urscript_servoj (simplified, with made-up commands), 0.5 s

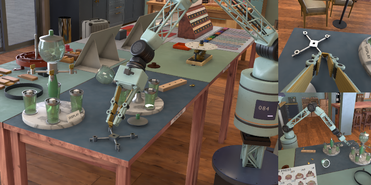R joints 53 51 89 81 19 -103, 759 -786 46, 61 -26 -75, -40 -91 0, 23. Torso joints 18. Camera 2210 -548 738, -93 -9 -36, -11 99 5
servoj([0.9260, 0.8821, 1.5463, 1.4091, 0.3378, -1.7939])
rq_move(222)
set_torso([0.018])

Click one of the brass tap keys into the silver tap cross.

servoj([0.9250, 0.8908, 1.5444, 1.4134, 0.3340, -1.7992])
rq_move(229)
